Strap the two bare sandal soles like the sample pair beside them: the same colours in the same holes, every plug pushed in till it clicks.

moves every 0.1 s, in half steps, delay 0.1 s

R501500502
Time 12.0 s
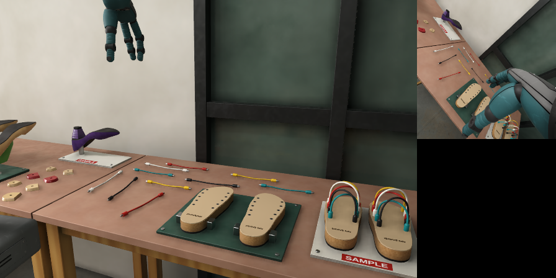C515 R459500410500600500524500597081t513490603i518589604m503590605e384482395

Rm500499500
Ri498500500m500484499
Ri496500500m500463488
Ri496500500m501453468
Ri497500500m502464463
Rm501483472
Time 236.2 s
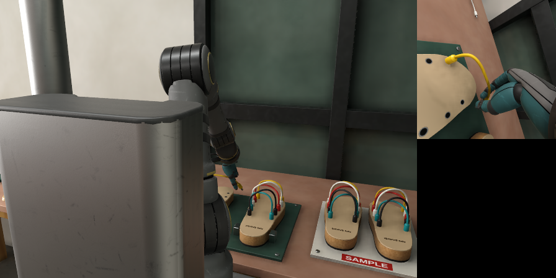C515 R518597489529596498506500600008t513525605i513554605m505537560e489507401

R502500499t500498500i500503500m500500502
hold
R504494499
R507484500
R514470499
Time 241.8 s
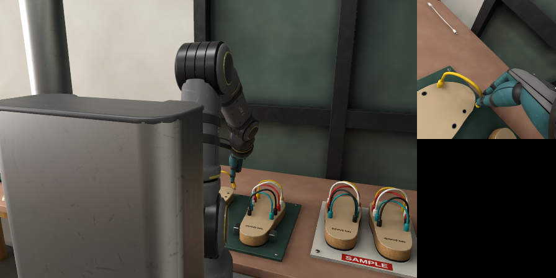C515 R516590487481598503526502597000t513535606i514545606m505537558e497505396

R486502481515512541500m500500498
R489508488512508526500m500500498
Rm500500498
R499506498m500500498
R500502500500500503500m500501498
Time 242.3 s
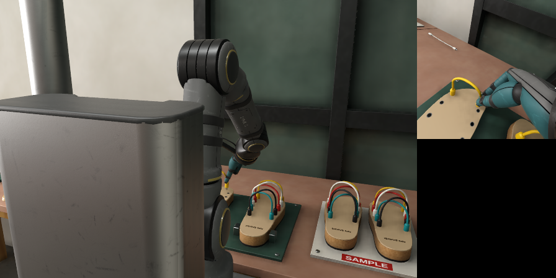C515 R512590484458589515533500595000t513535606i514544606m505537555e498505393

hold
hold
R508502497
R511504494
R510508493
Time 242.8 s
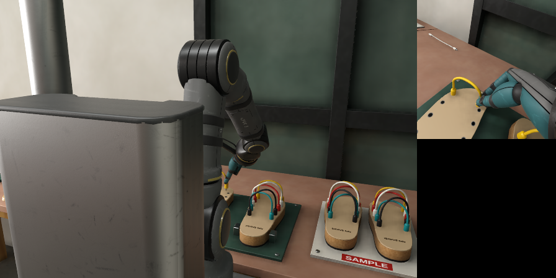C515 R512590483457589514533501595000t513535606i514544606m505538553e498505394

R506510495
R503512498
R503512500
R500512503
R498512504t500516495i502486495
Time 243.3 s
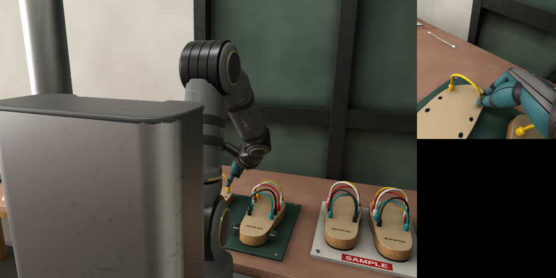C515 R513592483457589515533500595000t513535606i514544606m505538553e499505394

Rt500513496i502489496m500499502
Rm500499503
R498508501m500499504
hold
Rm500500502
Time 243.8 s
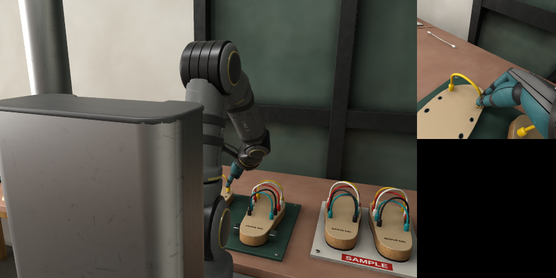C515 R513593483457589515533500595000t514535606i514544606m505537555e499505395

Rm500500502
R498510501
R498512501
R498518501
R500522500
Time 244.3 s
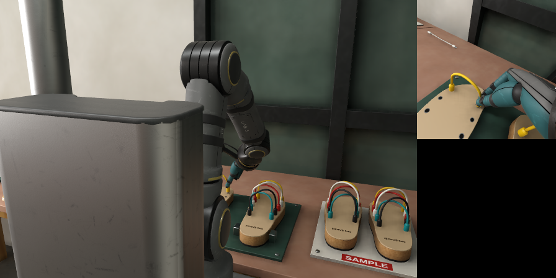C515 R513593483457589515533500595000t514535606i514544606m505537558e499505396

R500524500
R499526498
R497526500
hold
hold
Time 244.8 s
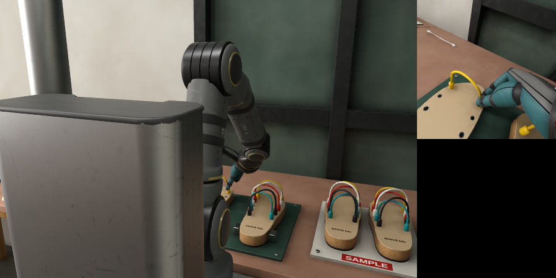C515 R513595483457589516533500594000t514534606i515544606m505537558e500506396

hold
R498508501t500511497i501491497m500500501
R500500500t499504498i500498499m500500502
Rt499496499i499505500m500500503
R501498502t499493499i498507500m500500503
R509492496t499493498i498509499
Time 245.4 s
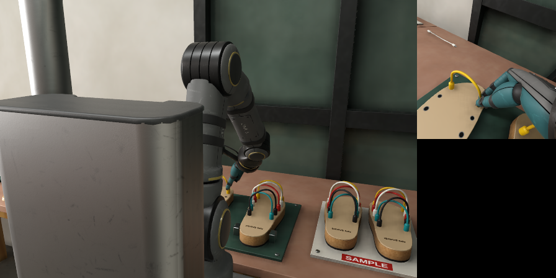C515 R513595483457589515533500594000t513532606i514544606m505537560e499505396

R520480493i499509497
R530452490t500498500i499507496
R532426489i499503499
R527416490i500499502
R520422493
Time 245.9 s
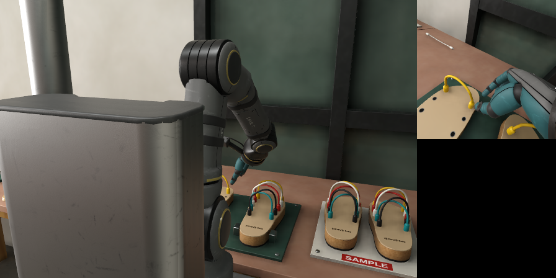C515 R518586481457589515533500595006t512527605i513554604m505537562e498504390

R512450496
hold
R503494500
hold
hold
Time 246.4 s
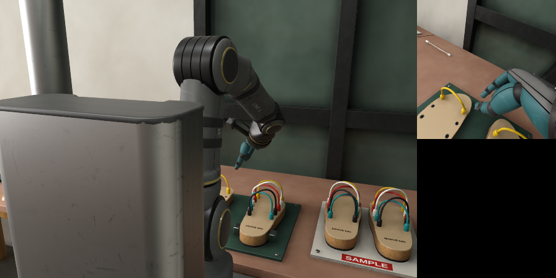C515 R520577481457589514533501595005t513527605i513552606m505537562e497503388

hold
Rt500496500i499506501
Rt500485502i499518502
Rt500472501i499530500
Rt500468498i500531497
Rt500476496
hold
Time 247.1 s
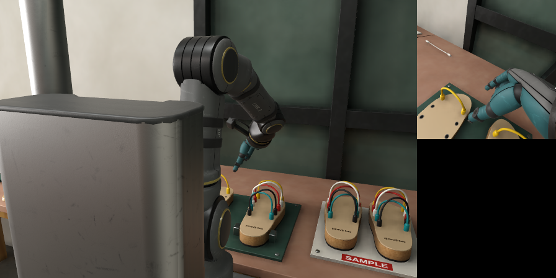C515 R520577481457589514533501595043t512503606i512579606m505537562e497503388

Ri501503499
hold
hold
B500504500
B499512500
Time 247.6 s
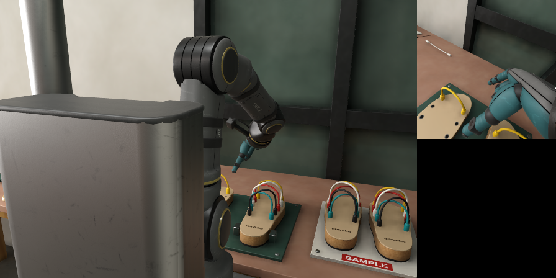C515 R520577481457589514533501595060t512490603i513589604m505537562e497503388

B497523500
B496534500
B495544500
B495552500
B494558501
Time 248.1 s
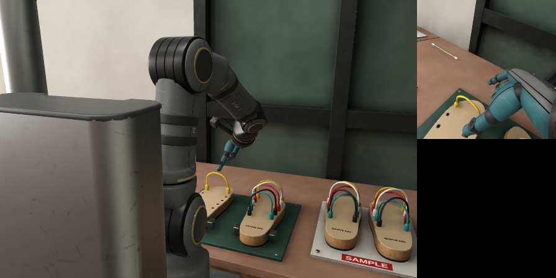C515 R504577485456589514533501595061t512490603i513589604m505537562e479503394

B493563501
B493567500
B493569500
B493569500
B493567500
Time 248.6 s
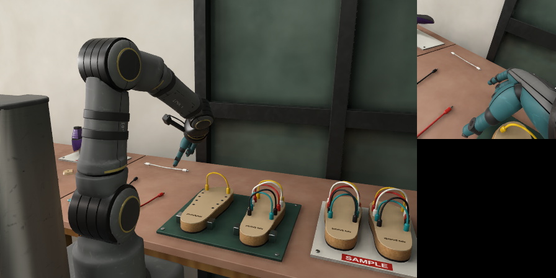C515 R470577496457589514532501595061t512490603i513589604m505537562e445503404

B493564500
B494559501
B494552501
B495544500
B496536500
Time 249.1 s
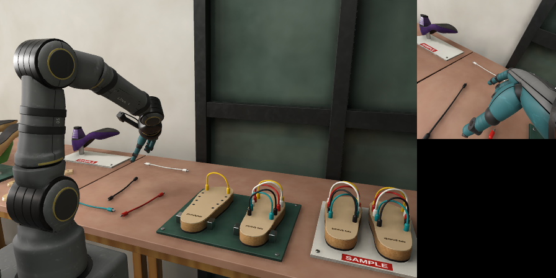C515 R440577506457589514532501595061t512490603i513589604m505537562e416503413

B498526500
B499515500
hold
hold
hold
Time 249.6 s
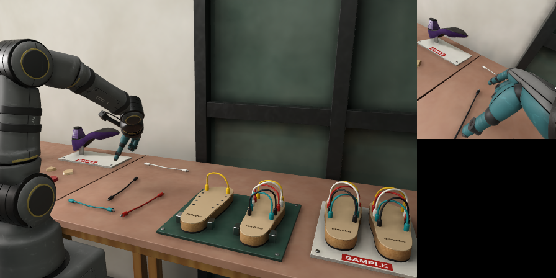C515 R431577508457589514532501595061t512490603i513589604m505537562e409503415

hold
hold
R512498503496504498500t501508501i500491500
R526498511494510495500t501513496i500485492
R546496518490518490500t500516490i499484489
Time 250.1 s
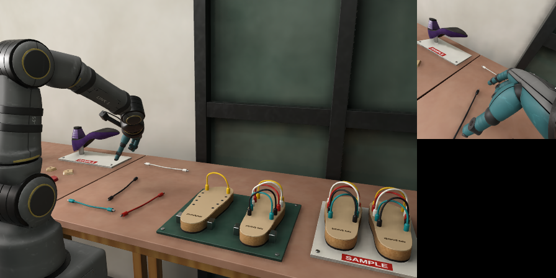C515 R432577508457589514533501594058t513491603i513587604m505537562e409504415

R560494528488526487500t500513487i500489488
R573492535490530483500t500510490i501490493
R582492544493534480500t500511495i501490497
R591492552498536477500t501511498i501490499
R595492562504536475500t501511499i500495500
